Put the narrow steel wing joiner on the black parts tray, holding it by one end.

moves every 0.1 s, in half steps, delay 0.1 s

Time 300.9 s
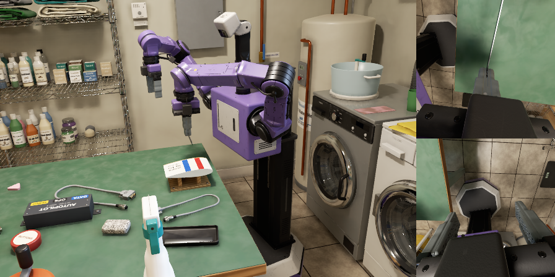C522 R439597612500600500456500590094e460564690 L476618550500600500403500478000e552564513

hold
hold
L500502467499490502500
L497504430498478504500
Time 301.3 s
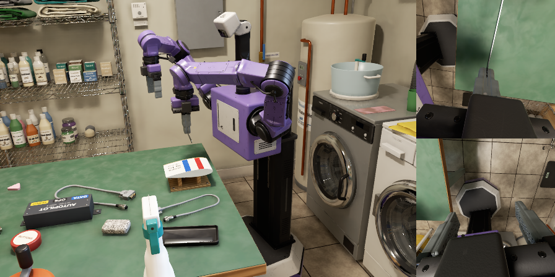C522 R439597612500600500456500590094e460564690 L476618550500600500403500477000e552564513

L496504395496466503500e532522475
L497506379496460505500e531524472
L497506373494458504500e528526473
L496506372493456506500e526524477
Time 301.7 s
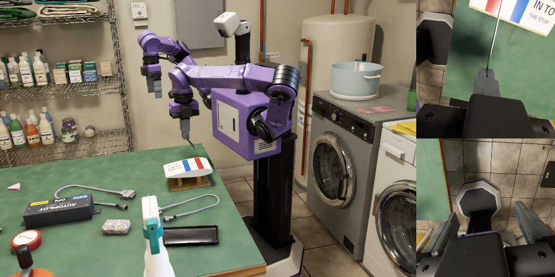C522 R439597612500600500456500590094e460564690 L476619532498600498409497458000e558568508

L496506370493456506500e520518485
L497506369494456504500e515510492
L497506369494458504500e510502498
L495506368491456505500
